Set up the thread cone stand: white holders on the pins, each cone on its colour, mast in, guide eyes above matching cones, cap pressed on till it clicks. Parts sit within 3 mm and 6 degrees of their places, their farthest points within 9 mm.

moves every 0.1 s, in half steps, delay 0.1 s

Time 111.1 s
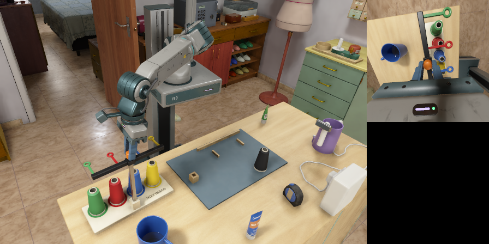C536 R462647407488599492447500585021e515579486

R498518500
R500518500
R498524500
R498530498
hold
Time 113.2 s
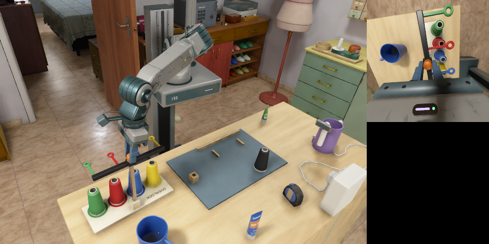C536 R463649405487599493447499585021e515581485

R500504502
R498502506
hold
R498502502498500498517
hold
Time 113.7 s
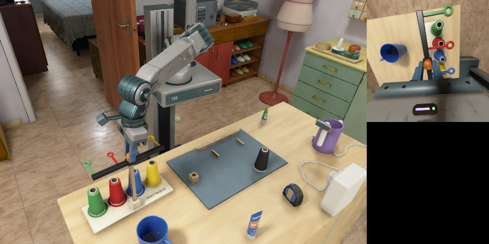C536 R462649406488599493447500585021e515580485

hold
hold
R500496502
R500482500500500504500
R500460502497500508500
R501434510493500511500
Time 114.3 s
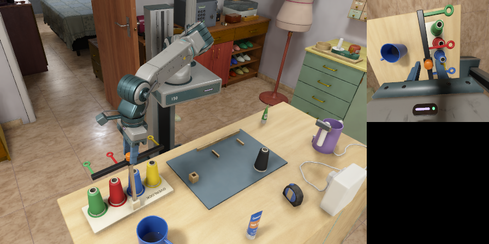C536 R462648406487599492447500585038e515579486

R502418526489500515540e541442542
R506424551489500517540e561430561
R512442571489500517540
R514464575491500515535
R512478569493500513500
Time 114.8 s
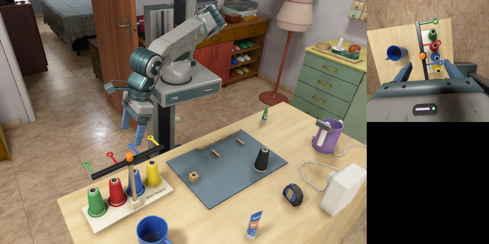C536 R463631415475596484447501585084e527566497

R508486553497500510500
R507492537497500506500
R504496518
hold
hold
